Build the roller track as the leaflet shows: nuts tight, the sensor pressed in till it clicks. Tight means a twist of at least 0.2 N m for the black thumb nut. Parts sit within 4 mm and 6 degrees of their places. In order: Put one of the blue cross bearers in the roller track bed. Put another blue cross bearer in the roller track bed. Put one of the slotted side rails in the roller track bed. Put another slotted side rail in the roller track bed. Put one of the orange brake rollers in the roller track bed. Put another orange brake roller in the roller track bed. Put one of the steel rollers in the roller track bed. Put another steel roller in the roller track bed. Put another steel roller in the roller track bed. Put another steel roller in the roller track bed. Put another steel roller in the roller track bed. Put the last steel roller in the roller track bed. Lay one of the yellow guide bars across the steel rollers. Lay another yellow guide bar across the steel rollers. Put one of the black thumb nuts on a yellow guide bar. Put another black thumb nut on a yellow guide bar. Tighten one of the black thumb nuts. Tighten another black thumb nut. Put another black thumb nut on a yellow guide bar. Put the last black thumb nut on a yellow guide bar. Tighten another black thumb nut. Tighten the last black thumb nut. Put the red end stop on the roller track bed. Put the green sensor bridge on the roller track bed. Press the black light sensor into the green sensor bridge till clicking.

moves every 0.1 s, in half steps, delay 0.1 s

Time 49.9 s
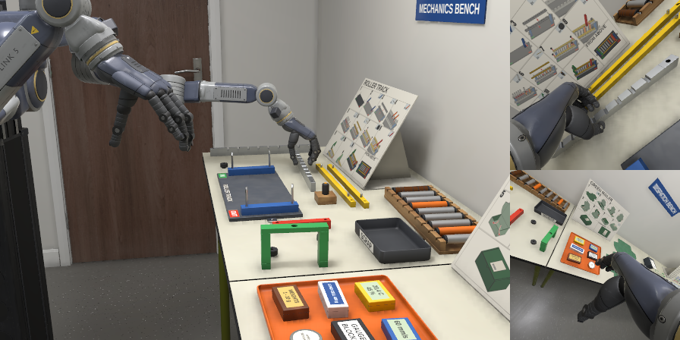C517 R459557472500600500599500489096t515488623i521606624m504606625r487607622l472604602e378557459 L535625684500600500400500503026t515474625i521432625m504433625r487433622l473431609e431570695

L499510498t500495500m500505500r500505500l500505500
Li500505500m500505500r500506500
Lt500495500i500505500m500505500r500506500l500504500
Lt500495500i500505500m500505500r500506500l500504500
Lt500495500i500501500m500505500r500506500l500504500
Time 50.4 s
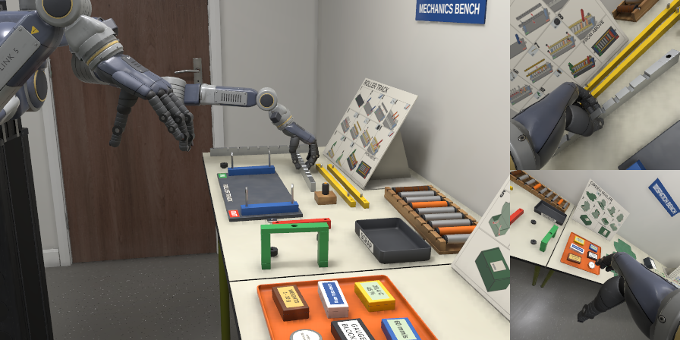C517 R459557472500600500599500489096t515488623i521606624m504606625r487607622l472604602e378557459 L535627684500600500400500503013t515467625i521439626m504440626r487441622l473437609e431571694

Lt500499499i500502499m500501499l500506500
Lt500491497i500505498m500502498r501502499
Lt501484494i499509497m500504498r501503499
Lt502479492i499510497m500505498r501504499
Lr500503499
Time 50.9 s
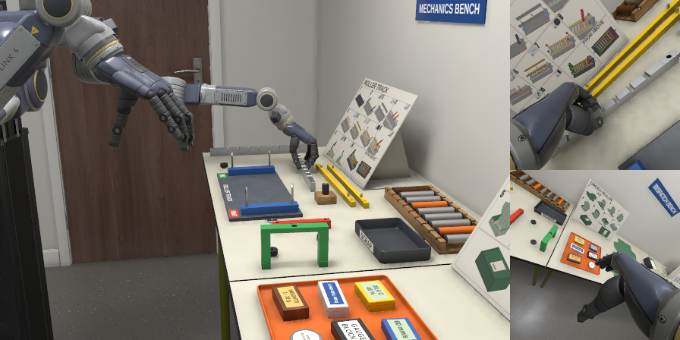C517 R459557472500600500599500489096t515488623i521606624m504606625r487607622l472604602e378557459 L535627684500600500400500503009t516465624i521441625m504442625r488444622l473444609e431571694

Li500510497m501505498r500504498
Lt501481493
L497496500
L495482494
L491468482
L482458459500498497500
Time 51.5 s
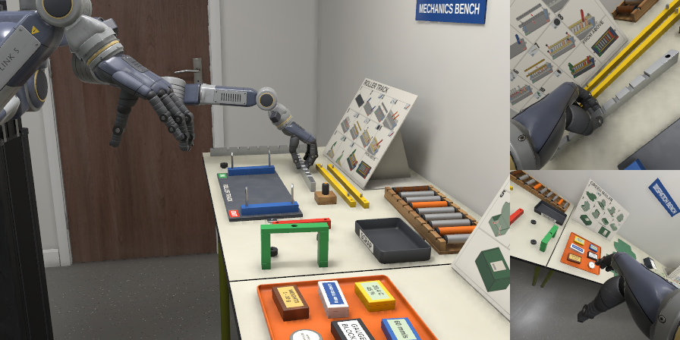C517 R459557472500600500599500489096t515488623i521606624m504606625r487607622l472604602e378557459 L534625683500600500400500503009t516465624i521440626m504442625r487445622l473444609e431570695

L470454435502496499500e488484514
L464452422500496500500e496482511
L464454417e502486506
L464458415498496501500e508486501
L464456415
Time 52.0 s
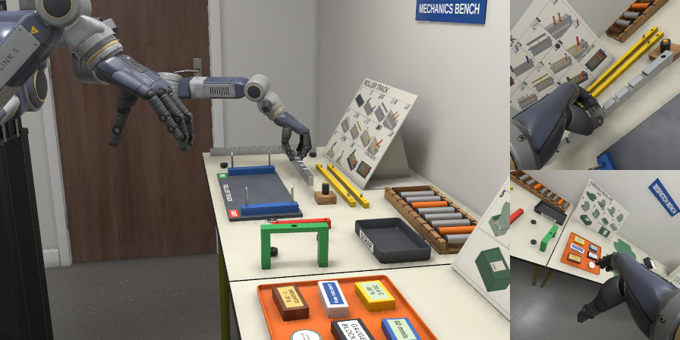C517 R459557472500600500599500489096t515488623i521606624m504606625r487607622l472604602e378557459 L526614664500600500400500500008t516465624i521440626m504442625r487445621l473444609e429566698

L464456415500498500500
L465458416500496500500
L466460421e531484485
L469466431500498500500e531482485
L477484452i499512496r501502499e524492485
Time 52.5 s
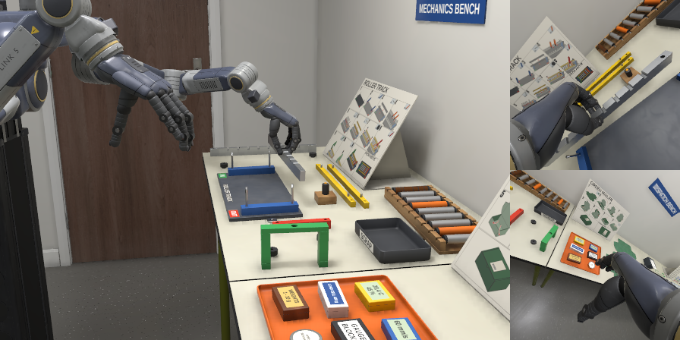C517 R459557472500600500599500489096t515488623i521606624m504606625r487607622l472604602e378557459 L517603641501600500400501497008t516465624i521440626m504442625r487445621l473444609e435563695

L487500472e514500489
L493504488
L496500498
hold
hold
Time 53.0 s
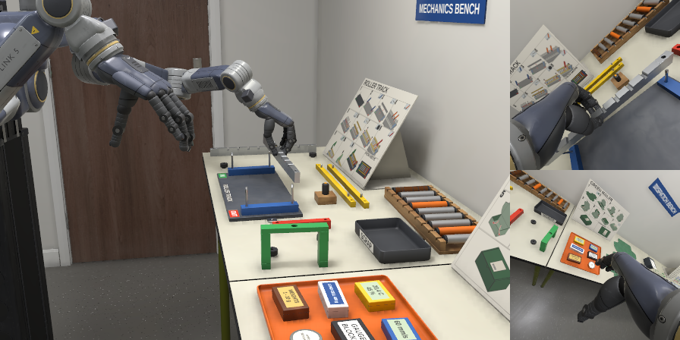C517 R459557472500600500599500489096t515488623i521606624m504606625r487607622l472604602e378557459 L515603635500600500400500496008t516465624i521440626m504442625r488445621l473444609e437563694

hold
L498500501499502498500
L496504501498504494500t499482493r500502499
L496504501498504494500
L497502502498504497500
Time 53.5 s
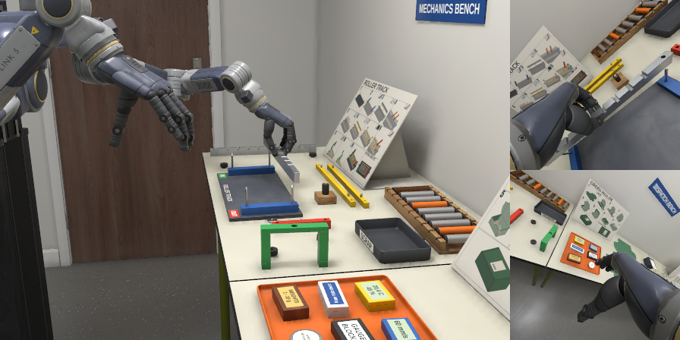C517 R459557472500600500599500489096t515488623i521606624m504606625r487607622l472604602e378558459 L515604635503600499400503498008t516465624i521440626m504442625r488445621l473444609e435565695

L500502503497504500500
L498502501497504500500
L498500501
hold
hold
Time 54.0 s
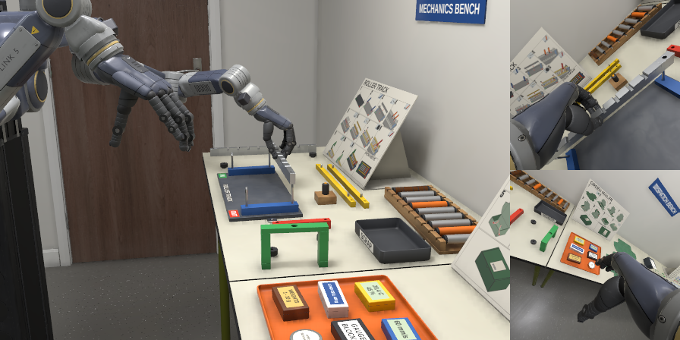C517 R459557472500600500599500489096t515488623i521606624m504606625r487607622l472604602e378558459 L515605635503600498400503501008t516465624i521440626m504442625r488444621l473444609e433566695

hold
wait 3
L498498501
L497500500499498498500
L497500500
hold
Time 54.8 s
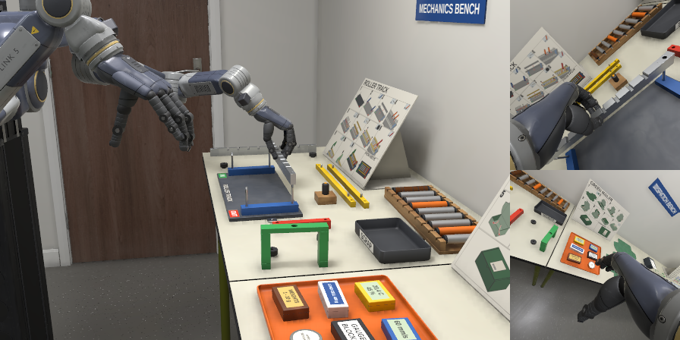C517 R459557472500600500599500489096t515488623i521606624m504606625r487607622l472604602e378558459 L515606635504600497400504500008t516465624i521440626m504442625r488444621l473444609e433567695

L498498501
L498500501
L498502501
L497502502
L496502501
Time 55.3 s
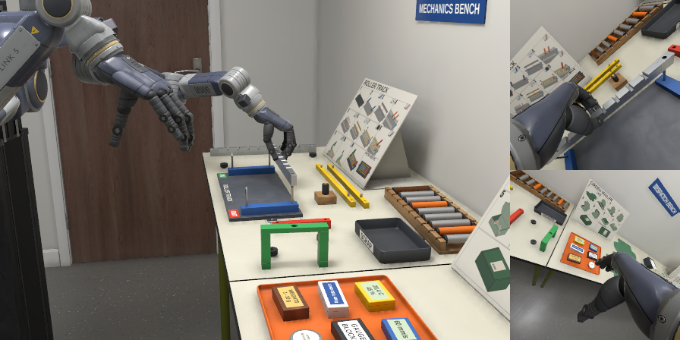C517 R459557472500600500599500489096t515488623i521606624m504606625r487607622l472604602e378558459 L515607635504600497400504500008t516465624i521440626m504442625r488444621l473444609e433568695

L497502500
hold
hold
hold
hold
hold
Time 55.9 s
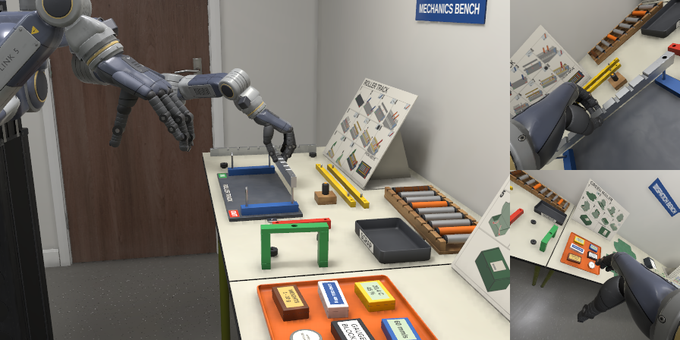C517 R459557472500600500599500489096t515488623i521606624m504606625r487607622l472604602e378558459 L515608635504600497400504500008t516465624i521440626m504442625r488444621l473444609e433568695

L498498501
L498500501
L496502501
L496504501
L498508501
L498510501
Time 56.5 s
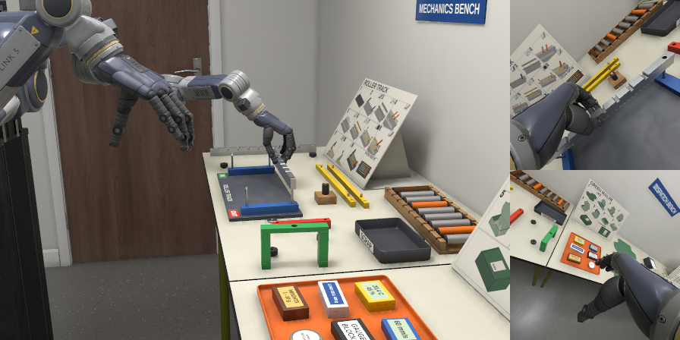C517 R459557472500600500599500489096t515488623i521606624m504606625r487607622l472604602e378558459 L515610635504600497400504500008t516465624i521440626m504442625r488444621l473444609e432569695

hold
hold
hold
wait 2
L498510501
L498522501e498508497
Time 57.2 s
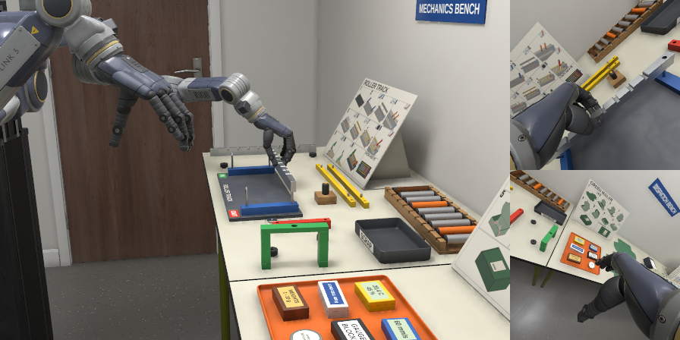C517 R459557472500600500599500489096t515488623i521606624m504606625r487607622l472604602e378558459 L515611635504600497400504500008t516465624i521440626m504442625r488444621l473444609e432570694

L497530500e496512495
L497530500t498482494i500512495r500501500e496514495
L498524501e498510497
L498514501
hold
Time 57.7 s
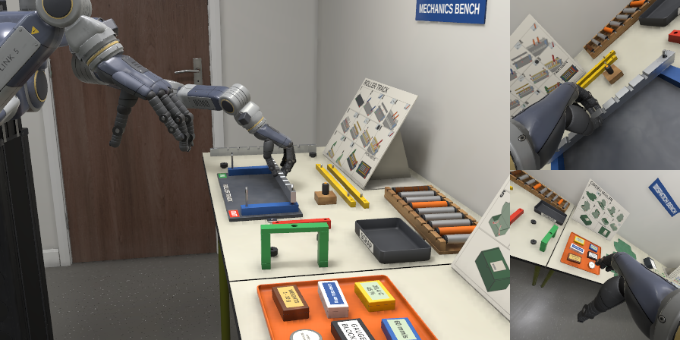C517 R459557472500600500599500489096t515488623i521606624m504606625r487607622l472604602e378557459 L515619635504600497400504500009t516465624i522440625m504442625r487444622l473444609e431573694

Lt499482493r500502499
L497498500
hold
hold
L497500500t499486495i499509497m500503498
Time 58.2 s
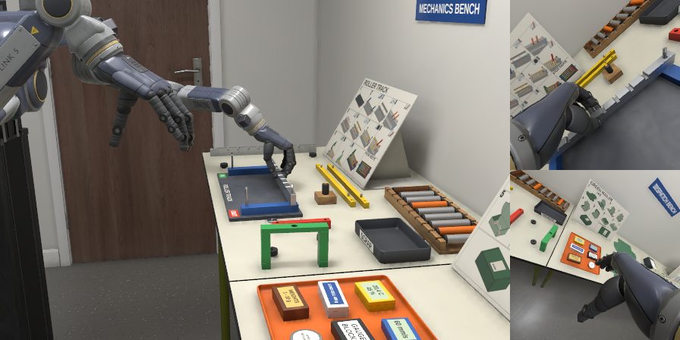C517 R459557472500600500599500489096t515488623i521606624m504606625r487607622l472604602e378557459 L515619635504600497400504500008t516465624i522440625m504442625r487444622l473444609e431573693

Lt500495499i500503499m500501500r500501500
Lt500501500i500499500m500499500r500499500l500499500
Lt500502500i500498500m500498500r500498500l500498500
Lt500503500i500497500m500497500r500496500l500496500
Lt500504500i500496500m500496500r500495500l500495500
Lt500506500i500494500m500493500r500490500l499489500
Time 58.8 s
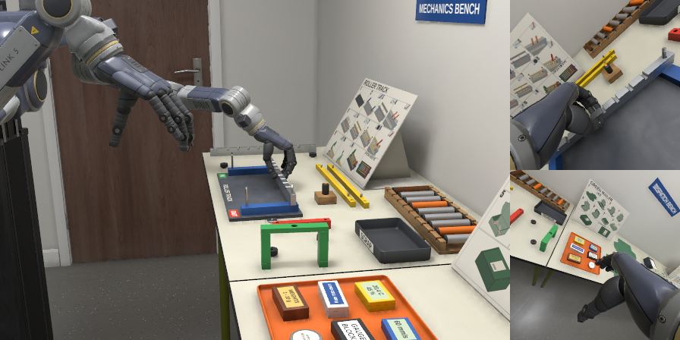C517 R459557472500600500599500489096t515488623i521606624m504606625r487607622l472604602e378557459 L515620635504600497400504500016t516469624i522436626m504439625r487440622l473440609e431574693

Li500497500m500495500l500491500
Ll500493500
Lt499501500i499500500m500499500
hold
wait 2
L498478504498498501500t500504500i500496500m500495500r500496500l500495500
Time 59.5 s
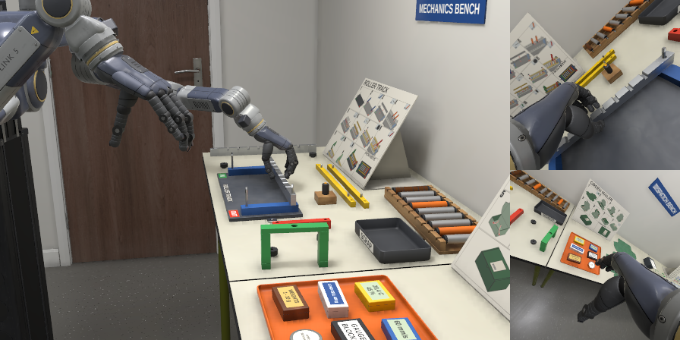C517 R459557472500600500599500489096t515488623i521606624m504606625r487607622l472604602e378557459 L515620635504600497400504500025t515473624i521433625m504433625r487432622l473431609e431574693

L501458512498496501500
L505450536500486500500t500504500
L508454564500474500500m500499500l500499500e495474516
L512468583500468503500e490478517
L514486592500464503500e488490511
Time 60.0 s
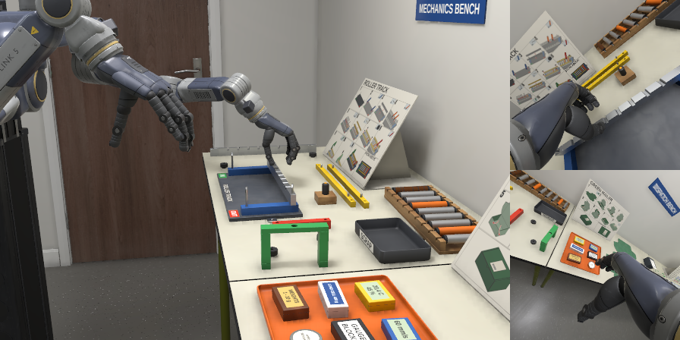C517 R459557472500600500599500489096t515488623i521606624m504606625r487607622l472604602e378558459 L517609645504600497401503486033t515477624i521429625m504429625r487428622l473426609e430568697

L515500594500464503500e487496510
L513506595501464502500e490498507
L512508593501464502500e494498505
L509508593500462500500e495498504
L505510594500462500500e497498502
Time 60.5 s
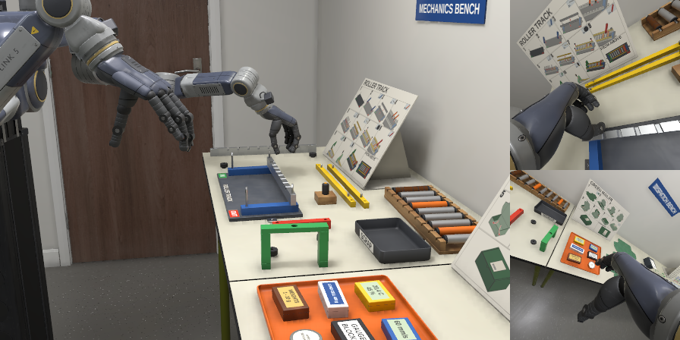C517 R459557472500600500599500489096t515488623i521606624m504606625r487607622l472604602e378557459 L521610671502600498412501453033t515478624i521429625m504429625r487428622l473426609e426567699

L501510592501464502500
L495510591501464502500
L491510589501464502500
L487510590501464502500e497496502
L482510590500462500500e496492505
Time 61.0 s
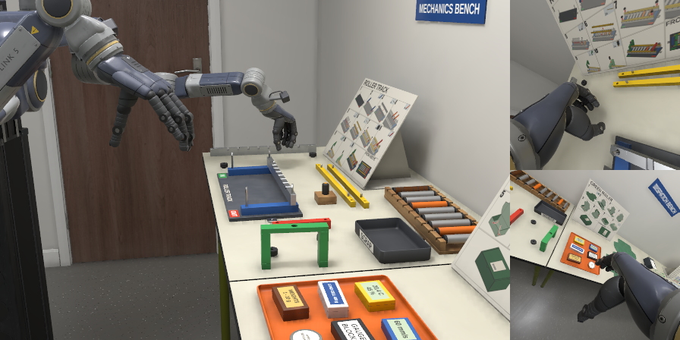C517 R459557472500600500599500489096t515488623i521606624m504606625r487607622l472604602e378557459 L520613697501600498434500425033t515478624i521429626m504429625r487428622l473426609e425567700

L477510589500462500500e498496504
L473510587501464502500e497498502
L470510587501464502500e497496502
L467510589501464502500
L466510588503464500500
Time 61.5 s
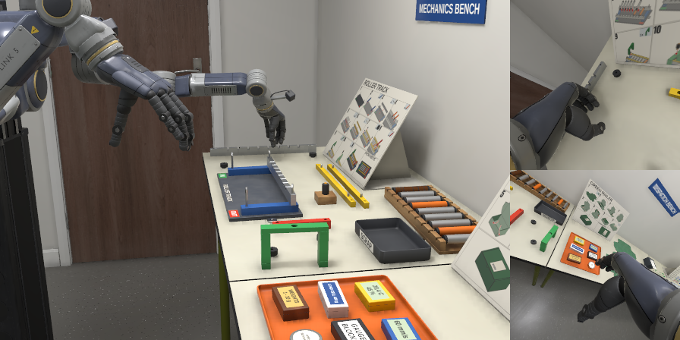C517 R459557472500600500599500489096t515488623i521606624m504606625r487607622l472604602e378557459 L513616722501600498465499406033t515478624i521429625m504429625r487428622l473426609e424567701

L466508585503464500500
L466510582501464502500
L470510574501468502500e516488495
L480516550502478499500e515492496
L489518528502488499500
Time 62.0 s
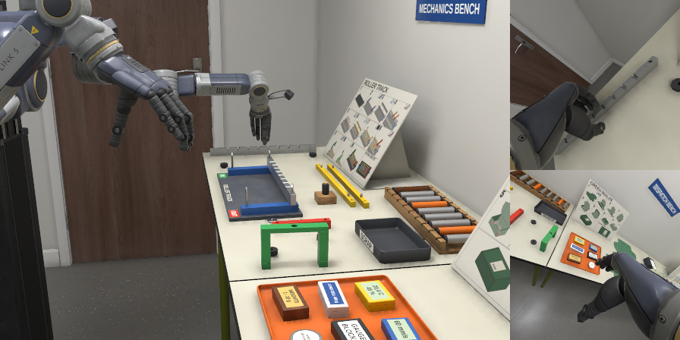C517 R459557472500600500599500489096t515488623i521606624m504606625r487607622l472604602e378558459 L505620744500600500497500400033t515478624i521429626m504429625r487428622l473426609e426565700

L492510513
L497502502
hold
hold
hold
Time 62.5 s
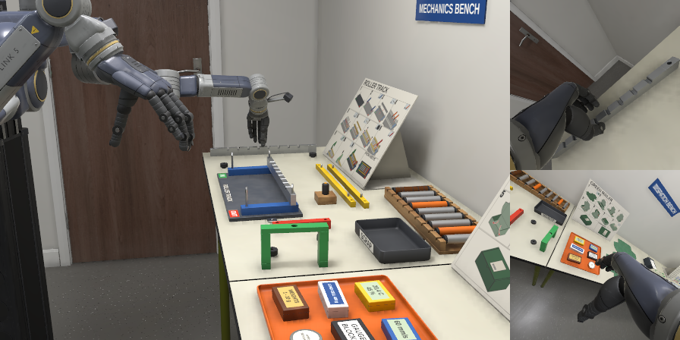C517 R459557472500600500599500489096t515488623i521606624m504606625r487607622l472604602e378557459 L504622747500600500500500400033t515478624i521429626m504429625r487428622l473426609e427565700

L497508500t500495500i500505500m500504500r500505500l500504500
L497518500t500494500m500505500l500505500
L497522500i500506500m500505500r500505500l500505500
L500518500t500495500i500506500m500505500r500505500l500505500
L498510501t500496500i500506500m500505500r500505500l500505500
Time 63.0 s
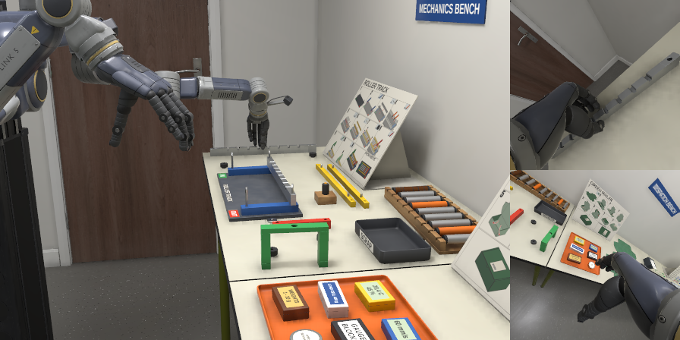C517 R459557472500600500599500489096t515488623i521606624m504606625r487607622l472604602e378557459 L504626747500600500500500400022t515472624i521435626m504434625r487434622l473431609e427567699

L497502500t500496500i500506500m500505500r500505500l500505500
Lt500496500i500506500m500505500r500506500l500505500
Lt500496500i500501500m500505500r500506500l500504500
Lt500495500m500505500r501506500l500504500
Lt500500499m500505500r501506500l500504500
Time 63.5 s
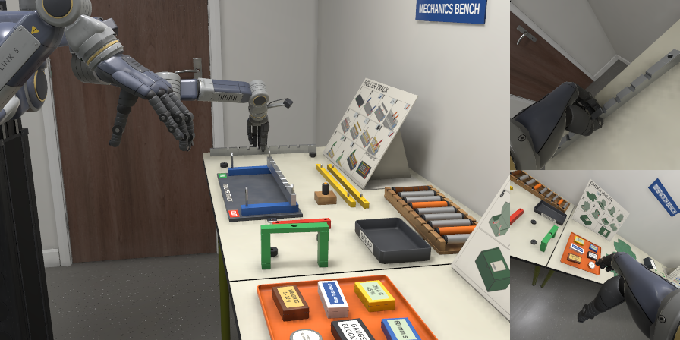C517 R459557472500600500599500489096t515488623i521606624m504606625r487607622l472604602e378557459 L504627747500600500500500400011t515467625i521440626m504441626r487442622l473438609e427568699

Lt500495498i500506498m500501499r500503500l500507500
Lt501487496i500510497m500503498r500503499
Lt502479493i500512496m500503497r500503499
Lt502478492m500504497
L497494500i499512496m500504498r501504498
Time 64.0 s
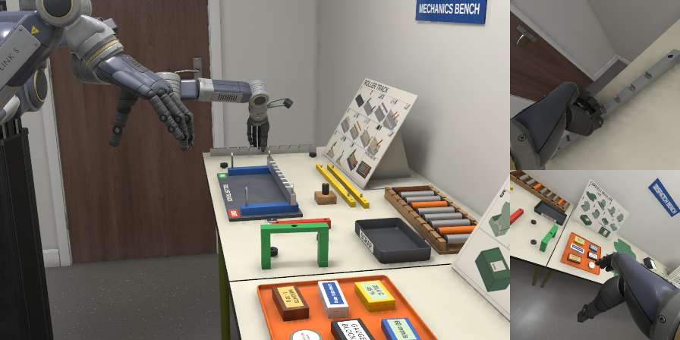C517 R459557472500600500599500489096t515488623i521606624m504606625r487607622l472604602e378557459 L504627747500600500500500400009t515466624i522442626m504442625r487445622l473446609e427568699

L499478498
L498456497t502480493
L494432479500508500500r500503499
L491418454500518500500e468478524
L486426428500526500500e456484525
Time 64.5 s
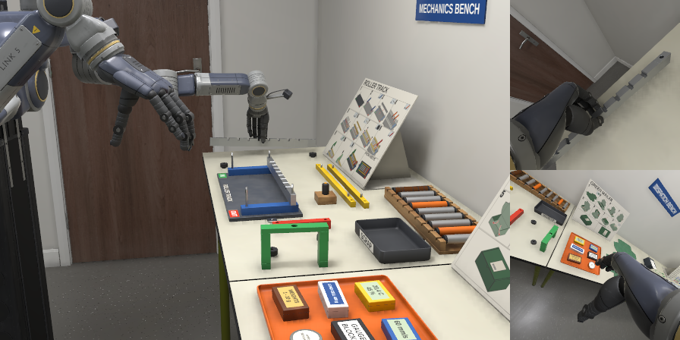C517 R459557472500600500599500489096t515488623i521606624m504606625r487607622l472604602e378557459 L503615742500600500493500400008t517465624i521440626m504443625r487446622l473446609e422564702

L483444410500532500500e456496521
L483462403498536501500t499481493i499514495r501503499e461502514
L484474402498538501500e469506508
L482482402498538501500e469510505
L482486402498538501500e475510503
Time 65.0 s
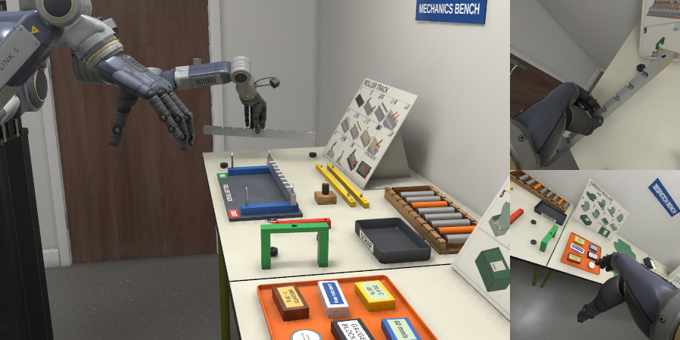C517 R459557472500600500599500489096t515488623i521606624m504606625r487607622l472604602e378557459 L499605716500600500461500408008t516465624i521441626m504443625r488445622l473446609e411565706

L482488402498538501500e484506502
L483492400498538501500e488508501
L484492402499538498500e490508500
L484492402499538498500e498508497
L483492403498536501500e503506498
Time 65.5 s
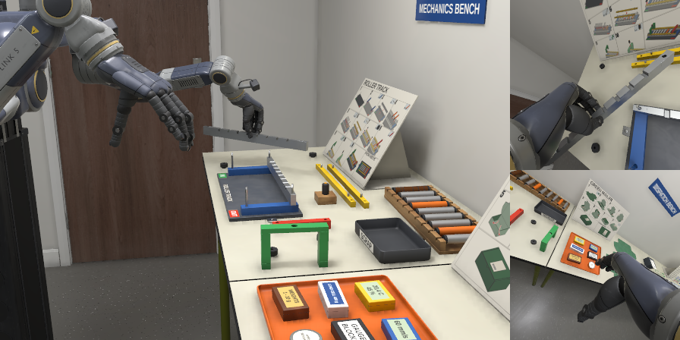C517 R459557472500600500599500489096t515488623i521606624m504606625r487607622l472604602e378557459 L495603689500600501430501428008t516465624i521441626m504443625r488445622l473446609e407567706

L483494403498536501500e510500497
L484494402498538501500e515502496
L483492403500538500500e521500494
L483492403500536500500e526498495
L483492403498536501500e532496493
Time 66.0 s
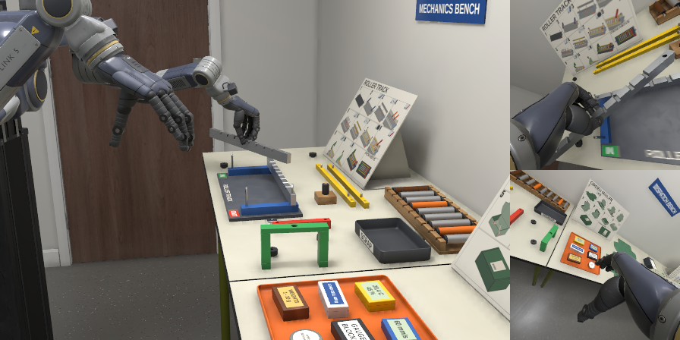C517 R459557472500600500599500489096t515488623i521606624m504606625r487607622l472604602e378557459 L491602661500600501410500457008t516465624i521441626m504443625r488445622l473446609e412568705

L483494403498536501500e537498490
L484492405499536498500e539500486
L483494410499536498500e541500482
L485496419500532500500e541500482
L489504441498522501500e529502486
